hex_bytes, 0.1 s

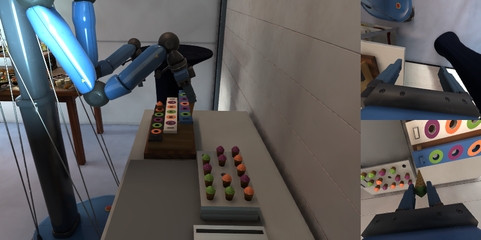R 50 364 950, 40 92 0, 1 0 100, 31. L -227 490 1535, 15 99 0, 2 -1 100, 94. Base. Camera 638, 1 44 90, 100 -1 0

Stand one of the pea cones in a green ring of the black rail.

8B49267C7800800800AEB800800800800800800000800800800
